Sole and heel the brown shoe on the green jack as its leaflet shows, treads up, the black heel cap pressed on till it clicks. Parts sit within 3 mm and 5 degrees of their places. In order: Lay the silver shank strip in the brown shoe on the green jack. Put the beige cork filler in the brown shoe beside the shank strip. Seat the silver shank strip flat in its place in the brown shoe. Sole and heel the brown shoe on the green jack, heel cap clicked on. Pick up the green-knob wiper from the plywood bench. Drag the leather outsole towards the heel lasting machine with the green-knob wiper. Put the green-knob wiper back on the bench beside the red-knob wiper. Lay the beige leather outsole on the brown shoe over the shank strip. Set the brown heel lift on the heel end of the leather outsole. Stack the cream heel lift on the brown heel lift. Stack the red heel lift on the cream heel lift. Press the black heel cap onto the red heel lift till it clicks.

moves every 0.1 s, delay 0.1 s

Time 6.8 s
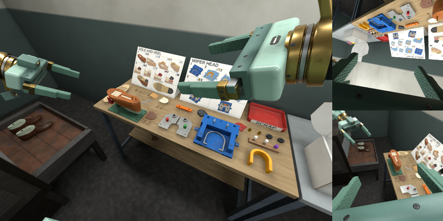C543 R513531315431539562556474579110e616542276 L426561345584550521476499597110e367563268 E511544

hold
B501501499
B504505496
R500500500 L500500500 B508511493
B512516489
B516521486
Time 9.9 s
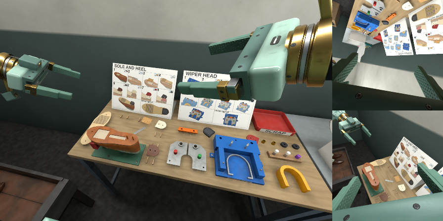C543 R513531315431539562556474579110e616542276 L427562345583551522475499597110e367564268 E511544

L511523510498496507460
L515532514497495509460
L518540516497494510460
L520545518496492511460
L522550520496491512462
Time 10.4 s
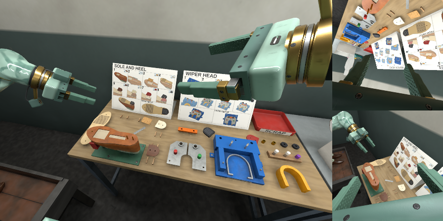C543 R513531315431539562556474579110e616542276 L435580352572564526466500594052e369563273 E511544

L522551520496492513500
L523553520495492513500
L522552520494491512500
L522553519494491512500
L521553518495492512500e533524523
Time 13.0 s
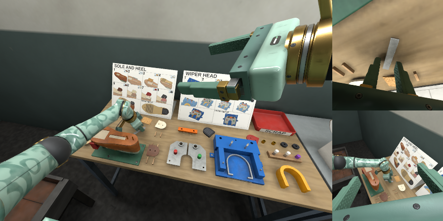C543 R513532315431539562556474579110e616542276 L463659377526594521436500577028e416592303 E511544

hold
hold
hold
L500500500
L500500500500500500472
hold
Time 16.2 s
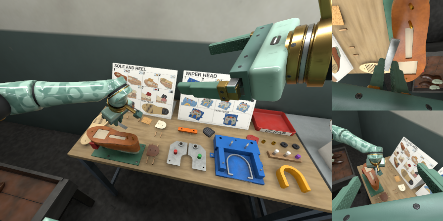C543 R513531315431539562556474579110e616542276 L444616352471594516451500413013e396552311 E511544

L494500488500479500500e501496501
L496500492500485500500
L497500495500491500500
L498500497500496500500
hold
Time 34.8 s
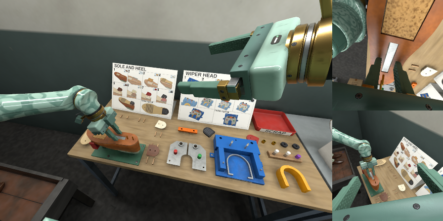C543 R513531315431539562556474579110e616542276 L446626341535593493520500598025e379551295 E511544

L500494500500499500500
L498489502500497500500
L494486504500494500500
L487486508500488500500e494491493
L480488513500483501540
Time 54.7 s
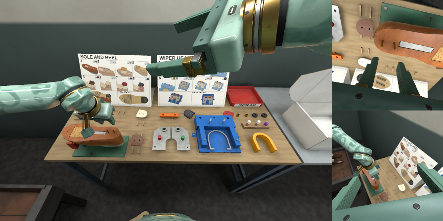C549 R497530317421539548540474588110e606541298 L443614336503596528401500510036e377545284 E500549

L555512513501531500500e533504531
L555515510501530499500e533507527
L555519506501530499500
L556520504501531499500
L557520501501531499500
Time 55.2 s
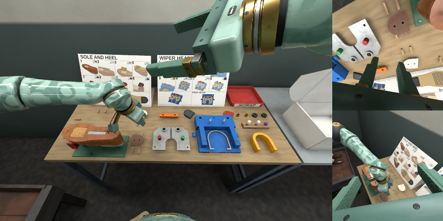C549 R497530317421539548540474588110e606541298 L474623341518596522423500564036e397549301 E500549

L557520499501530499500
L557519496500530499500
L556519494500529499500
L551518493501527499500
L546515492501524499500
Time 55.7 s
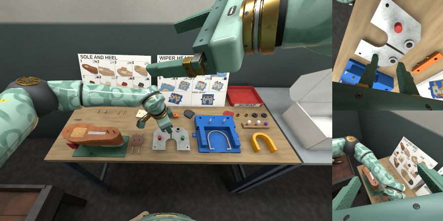C549 R497530317421539547540474588110e606541298 L505634340529595508470501595036e422557310 E500549

L537512492501519500500
L529510494501515500500
L519507496501510499500
L511503497500506499500
L505501498500503500500
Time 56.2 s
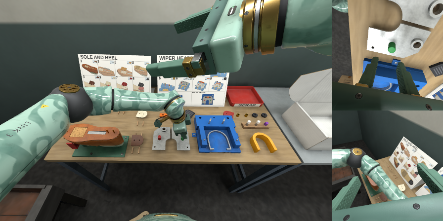C549 R497530317421539547540474588110e605541298 L522639336531595500500500600036e441562311 E500549

hold
hold
L499503501
L498508502
L498513503
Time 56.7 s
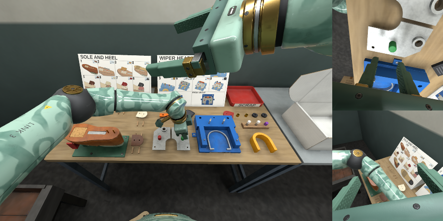C549 R497530317421539547540474588110e606541298 L523641336531595499501500600036e443563311 E500549

L497517504500500499500
L498517503
L498515502
L499513500
L500511500
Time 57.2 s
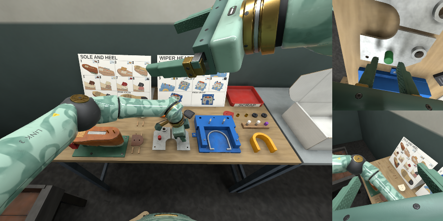C549 R497530317421539547540474588110e606541298 L522650338532595499501501600036e444568309 E500549

L500508500
L500505500
hold
hold
L500499500501500500464
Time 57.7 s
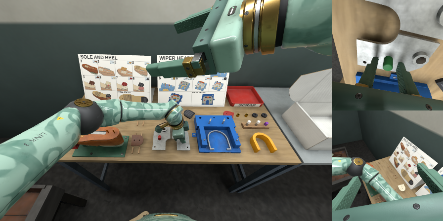C549 R497530317421539547540474588110e606541298 L522653338532595499501501600036e445571308 E500549

hold
L500500499500500500500
hold
L500499499
hold
L500497500
L500494500
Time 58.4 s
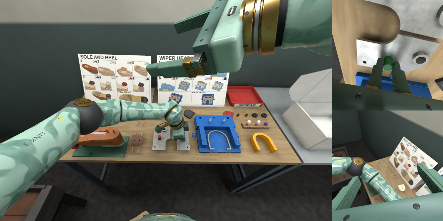C549 R497530317421539547540474588110e606541298 L522653338532595500501500600018e445571308 E500549

L500490500
L500486500
L499484500
L499483499
L499484500
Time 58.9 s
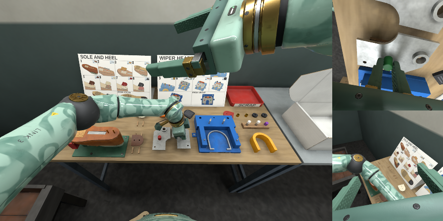C549 R497530317421539547540474588110e606541298 L521647338532595500501500600018e444568309 E500549

L500488499
L500492499
L500495500
hold
hold
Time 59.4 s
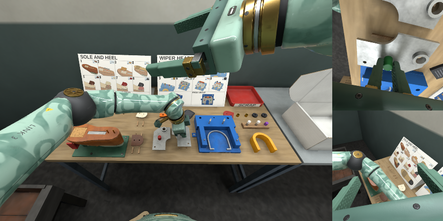C549 R497530317421539547540474588110e606541298 L521643338532595499501500600018e442565310 E500549

hold
R504501500500500500497 L500496499
R510503502 L500492499
R518506505500500500491 L500485500
R526509508500500500478 L500480500
R534512511 L500476500
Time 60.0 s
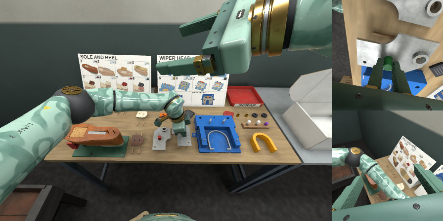C549 R502532318421539548540474588098e610543295 L522640338532595500501500600018e442563311 E500549

R540514513500500500487 L499474499499499500500
R542515514 L499476500498497499500
R542515514500500500487 L498480501498494498500
R542516515 L496484503497491498500
R542516515500500499487 L495487504495489497500
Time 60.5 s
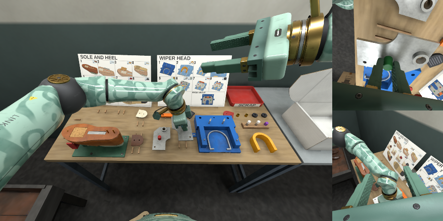C549 R523539326421538547540474588059e626551274 L521628338533594499496502600018e438556312 E500549

R542515514 L495489503494488497500
R541514514500500500491 L494490503495488497500
R536513512 L495489504495488497500
R529510509500500500497 L494490504494487497500
R520507507 L494490504494487496500
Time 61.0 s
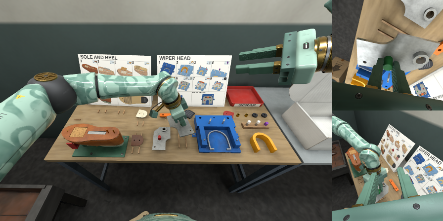C549 R546548334421538548540474588037e634549256 L518622341538592497474513596018e433555312 E500549

R512504504 L494490504495487496500
R505502501 L495489504495488497500
L495490504495488497500
L495490504495487497500
L494490504494487497500
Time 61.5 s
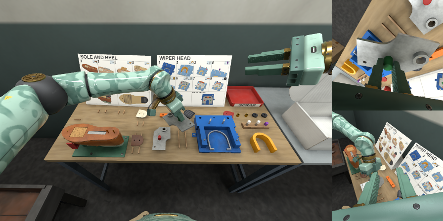C549 R552550337421538548540474588034e635549252 L515618343545589498453526585018e427556311 E500549

L494489504494488496500
L495489503495488496500
L494490504495488497500
L494490504494488497500
L495489504494488497500
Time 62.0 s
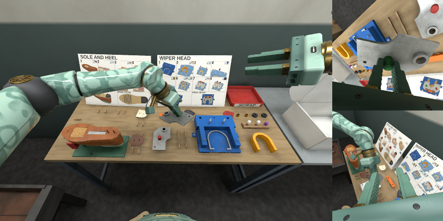C549 R552550337421538548540474588034e635549252 L513613345550587500438536569018e422556310 E500549

L495490504495488497500
L495491504496489497500
L495492503496490497500
L497493501497493498500
L498495501498496499500
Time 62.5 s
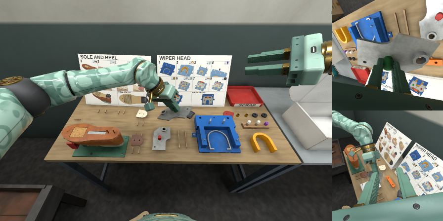C549 R552550337421538548540474588034e635549253 L510608348555584503426547548018e417556309 E500549

hold
hold
hold
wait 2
L500497498
hold
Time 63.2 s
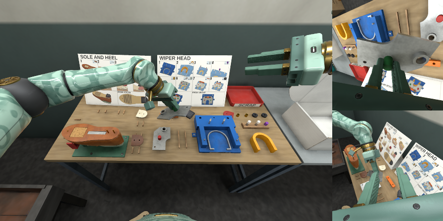C549 R552550337421538548540474588034e635549252 L509607349555583503425548545018e417556309 E500549

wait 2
R499499499
R498497498499500502500
R494495497496500506500
R491492496493501511500
R488489496490502516500
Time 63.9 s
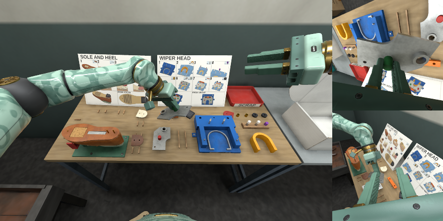C549 R551549336419536547541478588034e635549253 L509607348555583503425548545018e417556309 E500549

R486486496487502520500
R485482496483502523500
R485479497479503527500
R487477499476503531500e498506504
R490476501472503534500
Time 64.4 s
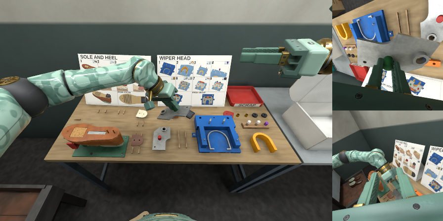C549 R544541334411515543545523586034e634552255 L509607348555583503425548545018e417556309 E500549

R494476504467503537500
R499479508464503539500
R504483513461503540500
R508489517457503542500
R511497520454502543500
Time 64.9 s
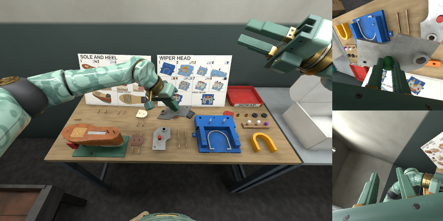C549 R542529338415481549506589545034e633557256 L509607348555583503425548545018e417556309 E500549

R513507522452502543500
R513519522450502542500
R512529520449502541500
R509538516449502540500e495516499
R505545510449502538500e495517498
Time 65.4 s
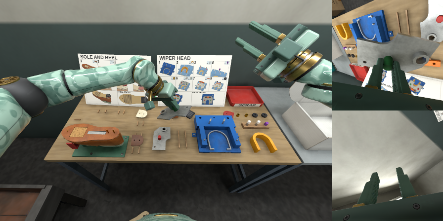C549 R549536350436479574434565462034e631565257 L509607348555583503425548545018e417556309 E500549

R501551503449502536500e495516497
R497552495450502534500e495514496
R492551487452502531500e496513496
R488549481455501527500e496512496
R486544477457501524500e496511496
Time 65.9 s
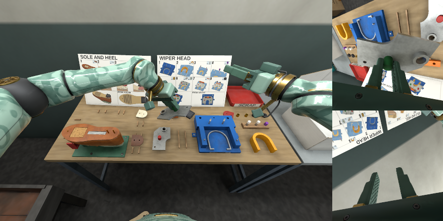C549 R549564351442515580422462450034e628574255 L509607348555583503425548545018e417556309 E500549

R486538473460501520500e496509496
R486532471464500517500e497508496
R486525471469500514500e498507497
R487520473473500512500e498506497
R490514477478500509500e498505497
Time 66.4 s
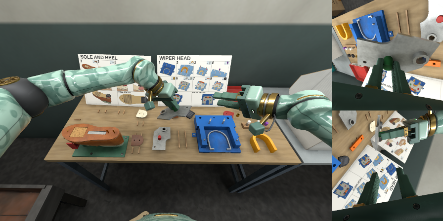C549 R541584336431543558446416499034e626579252 L509607348555583503425548545018e417556309 E500549

R492510481482499506500e498504498
R494507485487499504500e498503499
R497504491493499503500e499502499
R499501496497499501500
R500499499499500500500
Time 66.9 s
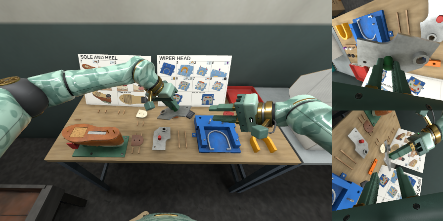C549 R537590327425550544457413525034e625582251 L509607348555583503425548545018e417556309 E500549

hold
hold
R497502501
R493504503501500500497
R488507506
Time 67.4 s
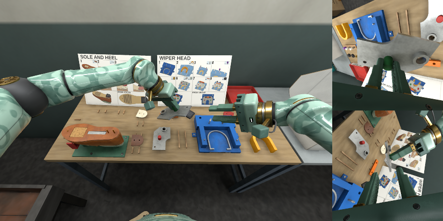C549 R537590327425550543457414525034e625582252 L509607348555583503425548545018e417556309 E500549

R484511508
R481513510
R480513510501501501500
R479513510501501501496
R480513509500500500495
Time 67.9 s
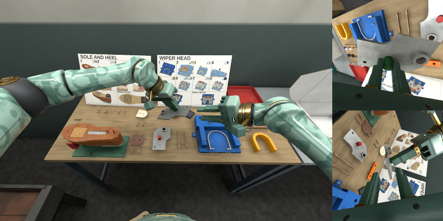C549 R528596332425549544457413524031e616591257 L509607348555583503425548545018e417556309 E500549

R484511508500500500500
R487509507
R490506505
R492505504
R492504504
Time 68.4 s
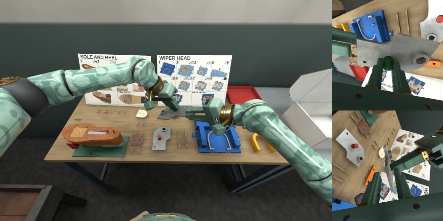C549 R519602337425549544458413524026e608597262 L509607348555583503425548545018e417556309 E500549

R493504504
R493504503
R494504502
R496502502
R497501501
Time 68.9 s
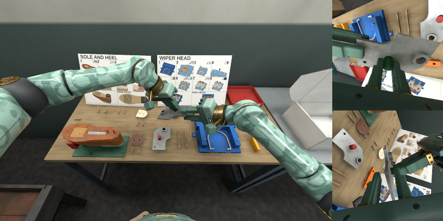C549 R515605339425549544458413524026e604600264 L509607348555583503425548545018e417556309 E500549

hold
hold
hold
R499500500501500500494
R498500501501500500474
R498500500500500500500
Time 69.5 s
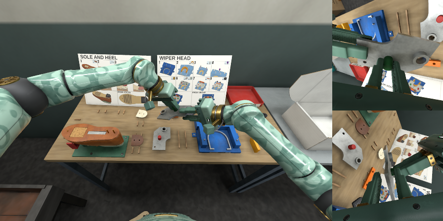C549 R514605340425549544458413524021e603600264 L509607348555583503425548545018e417556309 E500549

hold
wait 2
R500500500
hold
hold
L500499499500500500511
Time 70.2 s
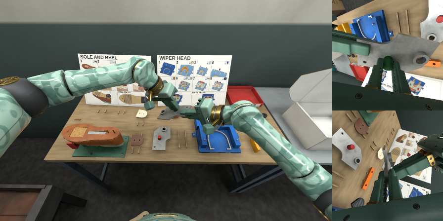C549 R514605340424548545458412524006e603601264 L509607348556583503425549544018e417556309 E500549

hold
hold
hold
hold
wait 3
L498497499
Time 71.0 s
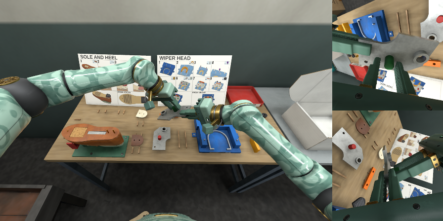C549 R514606340425549544457413524006e602600265 L509607348556583503425549544029e417556309 E500549

L497494499
L494490499
L491487499
L488483498
L485481497
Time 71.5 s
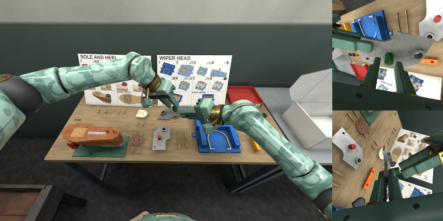C549 R514606340425549544457413524006e602600265 L507603348556583503425549544029e414554309 E500549

L481483495502502501500
L476488492504504503500
L469494489506507505500
L464499486507510506500
L460502484508511507500
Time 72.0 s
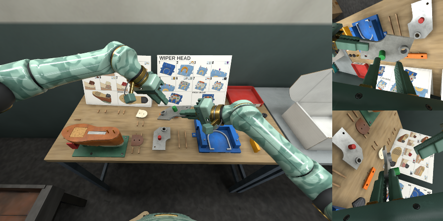C549 R514606340425549544457413524006e602600265 L494596345552585505426543552029e403548305 E500549

L459504483510512508500
L457505482510513508500
L458505482509512508500
L458505483510512509500
L459505483510512508500
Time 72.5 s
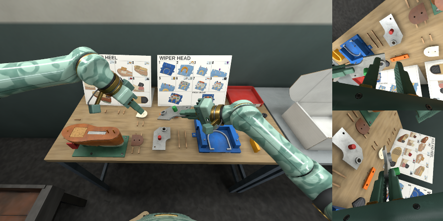C549 R514606340425549544457413524006e602600265 L474598337543590510434523571029e386544293 E500549

L463504485508511507500
L469503487507509506500
L479502491505506505500
L487502495502504503500
L494501497
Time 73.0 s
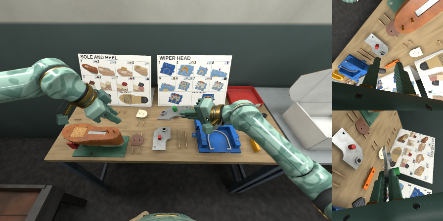C549 R514606340425549544457413524006e603600265 L454600329533592519448501586029e374542280 E500549

hold
hold
hold
R500498499 L500500500501500500500 E493500
E475499
L500499499 E447498
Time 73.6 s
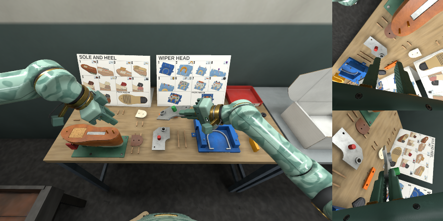C549 R512606340424549543457413524006e602600267 L450601328533592520448500586029e373542276 E499549

E417497
E388496
E365495
E350495
E344495
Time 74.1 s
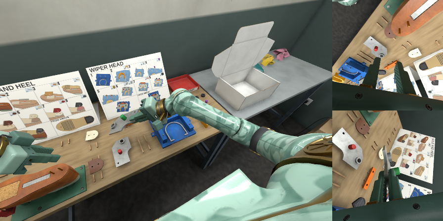C547 R456606332413549498451413498006e571601315 L409601290518592534412500547029e369543206 E468548

E346495
E357495
E377496
E404497
E437498
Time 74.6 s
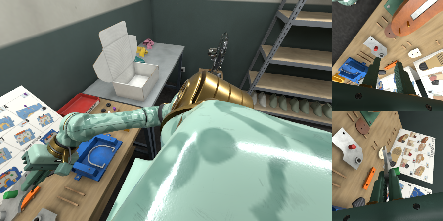C546 R400606273440549437466413464006e494601342 L397601210489592536404500471029e428543122 E423546

hold
hold
hold
hold
hold
hold
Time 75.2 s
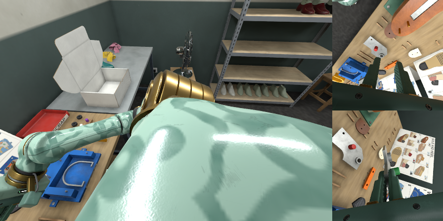C546 R395606257451549428473413459006e476601340 L402601194483592534410500456029e447543112 E414546

hold
B498497500
B494489499
B489480499
L503498503499500500500 B484473499
L502499502 B482469498
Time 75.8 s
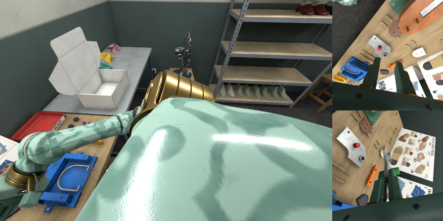C546 R395607257451550428473413459006e475601339 L402602194483592534410500456029e446543111 E414546

B484472498
B487478499
B493487500
B498496503
B498500509
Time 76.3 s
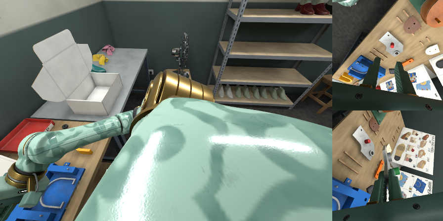C546 R395606256451549428473413459006e476601339 L402601194483593533410500456029e446543112 E414546

B497502518
B495502527
B494502536
B493502544
B491503551
